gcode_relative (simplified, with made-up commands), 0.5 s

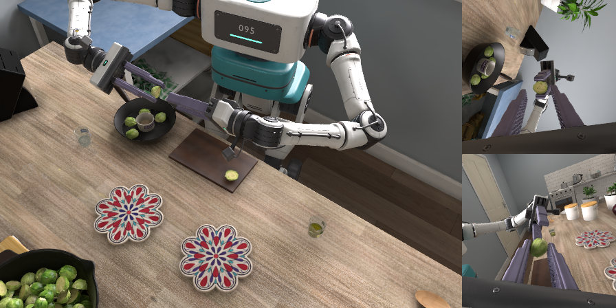R 438 -145 222, 11 98 -14, 88 -16 -44, 33. L 454 -73 224, -13 -99 -11, 48 -16 86, 47. Base. Camera 1140 329 978, -60 -22 -77, -37 93 3

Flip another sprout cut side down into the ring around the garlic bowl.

T1 G91 G1 X-20.4 Y-10.3 Z-57.2 A-32.9 B-7.2 C8.8 S32.6
T2 G91 G1 X8.2 Y62.0 Z-60.3 A31.6 B-3.9 C-1.5 S47.0
